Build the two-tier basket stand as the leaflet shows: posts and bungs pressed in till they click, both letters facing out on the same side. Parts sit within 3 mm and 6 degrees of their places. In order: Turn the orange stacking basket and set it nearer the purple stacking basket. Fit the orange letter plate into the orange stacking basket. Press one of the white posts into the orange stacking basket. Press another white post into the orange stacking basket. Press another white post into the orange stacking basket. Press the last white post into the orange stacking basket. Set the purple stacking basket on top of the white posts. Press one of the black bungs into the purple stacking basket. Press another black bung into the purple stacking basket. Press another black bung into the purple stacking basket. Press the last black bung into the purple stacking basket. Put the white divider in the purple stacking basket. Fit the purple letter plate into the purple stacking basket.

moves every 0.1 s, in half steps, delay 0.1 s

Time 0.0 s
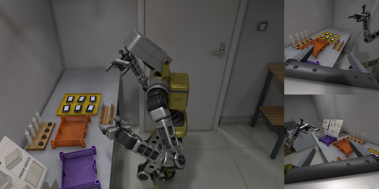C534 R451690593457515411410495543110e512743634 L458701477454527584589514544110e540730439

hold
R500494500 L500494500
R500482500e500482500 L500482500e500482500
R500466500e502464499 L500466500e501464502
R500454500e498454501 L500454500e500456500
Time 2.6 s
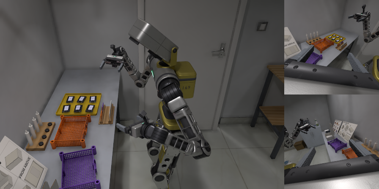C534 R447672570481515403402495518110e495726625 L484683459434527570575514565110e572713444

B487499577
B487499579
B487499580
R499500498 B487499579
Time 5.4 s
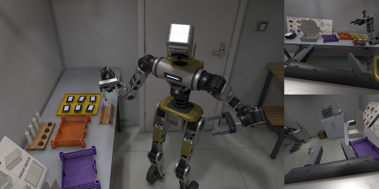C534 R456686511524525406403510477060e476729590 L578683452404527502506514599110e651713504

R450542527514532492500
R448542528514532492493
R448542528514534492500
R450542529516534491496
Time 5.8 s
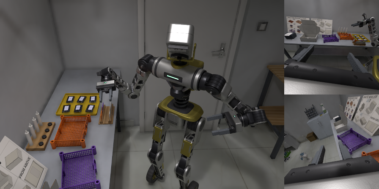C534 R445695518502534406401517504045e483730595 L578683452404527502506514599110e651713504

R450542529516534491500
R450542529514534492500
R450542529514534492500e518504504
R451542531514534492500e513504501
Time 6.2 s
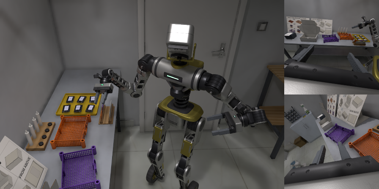C534 R434704524481545413407521531041e487730599 L578683452404527502506514599110e651713504

R449542532514532492500e510502503
R450542534514532492500e507500502
R452542533514534492500e504502499
R452542533514534492500e502502496
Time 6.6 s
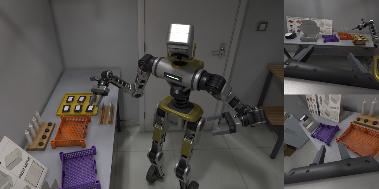C534 R423714531464556425420522555041e489731599 L578683452404527502506514599110e651713504

R452542533514534492500
R453542534514534492500
R453542534516534491500
R453540534517534493500
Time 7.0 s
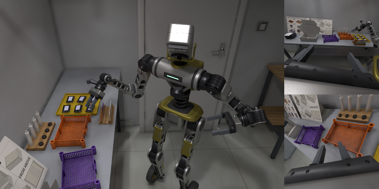C534 R412723539450566443438519576041e489731598 L578683452404527502506514599110e651713504

R453540534515534494500
R454542536514532492500
R456540535514532492500
R457540536514534492500e471488508
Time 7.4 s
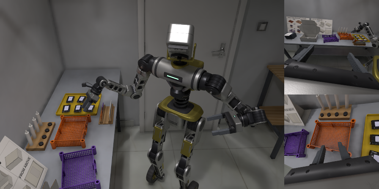C534 R402732546443574465460513591041e486731596 L578683452404527502506514599110e651713504

R456540535514534492500e460478527
R457540536514534492500e455470533
R459536532512530493500e448460538
R467532529511526495500e448458538
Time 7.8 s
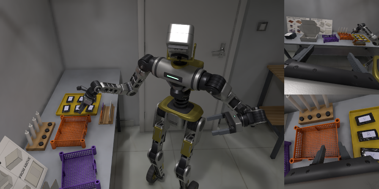C534 R392741554441580488486504599041e478727600 L578683452404527502506514599110e651713504

R481520519506516495500e467472522
R495506506
hold
R500498500500500500500
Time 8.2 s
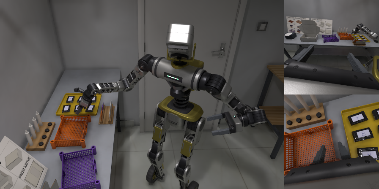C534 R389745557443582497495500600041e471721605 L578683452404527502506514599110e651713504

hold
R497504500500500500496
R485520496e487486509
R470538497e474472519
R466554498e471470518
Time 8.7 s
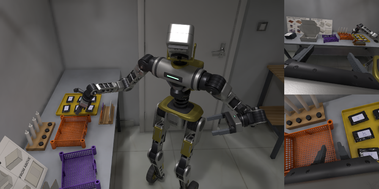C534 R387746557443582497495500600037e470720606 L578683452404527502506514599110e651713504

R470562497e474474512
R479558498e482482506
R487550499e494496499
R494530499
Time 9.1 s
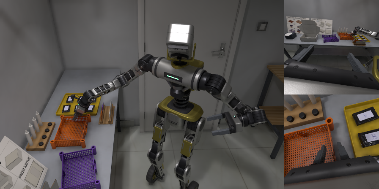C534 R381759557443582498496500600037e464714608 L578683452404527502506514599110e651713504

hold
hold
R503500500500500500463
hold
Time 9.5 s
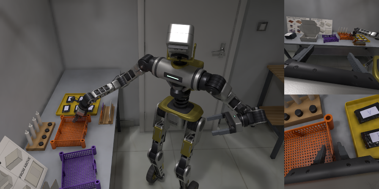C534 R380763557443582498496500600037e464715607 L578683452404527502506514599110e651713504

R500500500
hold
hold
hold
R499474498e485476516
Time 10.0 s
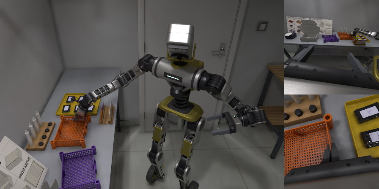C534 R380763557443582498496500600003e464715607 L578683452404527502506514599110e651713504

R500448497500498500500e476460528
R507434492498488501500
R519436486498476501500
R523442481498468501500
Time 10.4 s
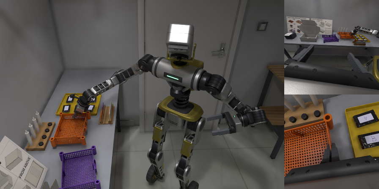C534 R381754556443582496491499600003e461708612 L578683452404527502506514599110e651713504

R525450477500466500500
R525454477499464498500
R525456477497464500500
R523460478498464501500
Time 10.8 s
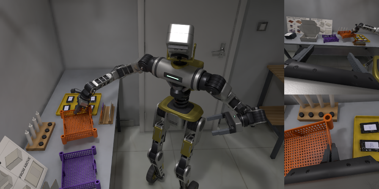C534 R386743551446582481466499594003e460701619 L578683452404527502506514599110e651713504

R523462481500464500500
R520464480499464498500
R516470481499466498500e501494504
R510474483498466501500e500498500
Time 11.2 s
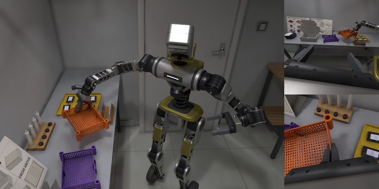C534 R391734547454582466440499580003e460696623 L578683452404527502506514599110e651713504

R505480486497464500500e496492501
R497488490499464498500
R492496489500466500500
R489506481500466500500
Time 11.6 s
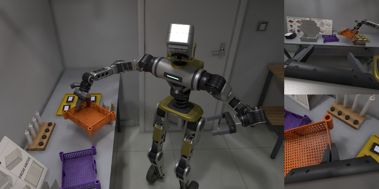C534 R393730544465582455420500561003e458694623 L578683452404527502506514599110e651713504

R488516474499464498500
R487532462499464498500
R486546453499466498500e467508452
R483556446497468500500
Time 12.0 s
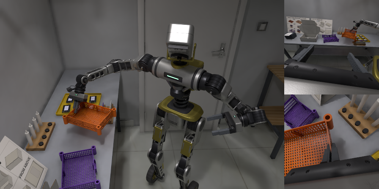C534 R390734538479582447407500536003e452690618 L578683452404527502506514599110e651713504

R485564439497468500500
R486568436500470500500
R488572439502474499500
R494564458500482500500
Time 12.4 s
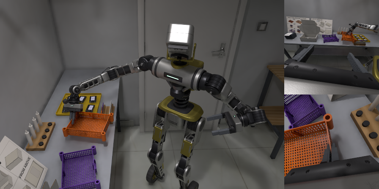C534 R386748525492582443401500513003e447699601 L578683452404527502506514599110e651713504

R499552478499492498500
R502542493
R502536499502498499522
R500522500
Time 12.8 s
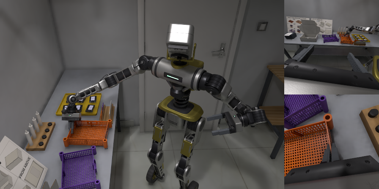C534 R385760519497582442400500504003e446704589 L578683452404527502506514599110e651713504

hold
hold
hold
hold
R501476502
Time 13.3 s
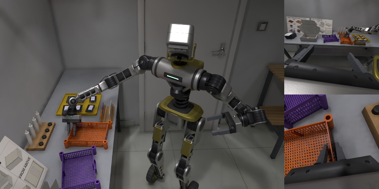C534 R385763519498582443400500503025e446704588 L578683452404527502506514599110e651713504

R502452503500500500503
R508440511
R520440525502500499507
R539456546504498499500
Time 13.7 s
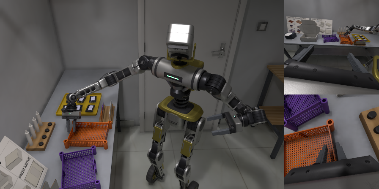C534 R386754520498582443400500503028e446701593 L578683452404527502506514599110e651713504

R554474564507498500504
R560482568507498500500e523452592
R559484564506496498500e531468576
R562486564506494498500e546502563
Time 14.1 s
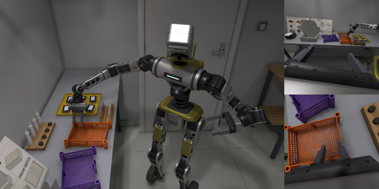C534 R397747532498585447400499502039e449692612 L578683452404527502506514599110e651713504

R562484571507496500500e561518560
R563484576507498500500e567516558
R563484576507498500500e568512552
R561486577509496499500e570514548
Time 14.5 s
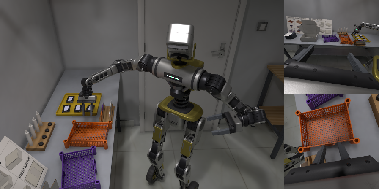C534 R410743547500587451400499499039e461694625 L578683452404527502506514599110e651713504

R561484577509496499500
R554486567507498500500
R543490553507498500500
R526496533
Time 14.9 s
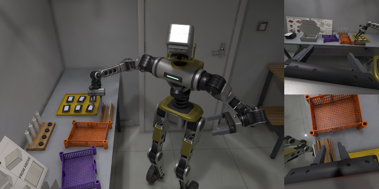C534 R423739563501590456400499497039e476696635 L578683452404527502506514599110e651713504

hold
hold
R498500501
R500500500500500500497
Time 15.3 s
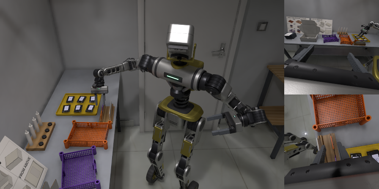C534 R427739567501591458400500496039e481696637 L578683452404527502506514599110e651713504

R500516497
R501538492500500500495
R502554489
R502562486
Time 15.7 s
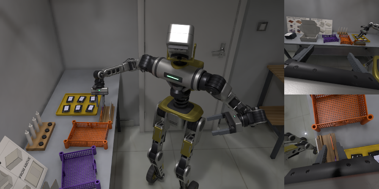C534 R427742566501591458400500496030e481697636 L578683452404527502506514599110e651713504

R502560486
R502550486
R500530490
R500512497
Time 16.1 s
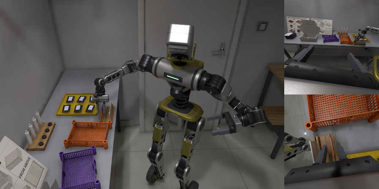C534 R427755563502591458400500496030e480700634 L578683452404527502506514599110e651713504

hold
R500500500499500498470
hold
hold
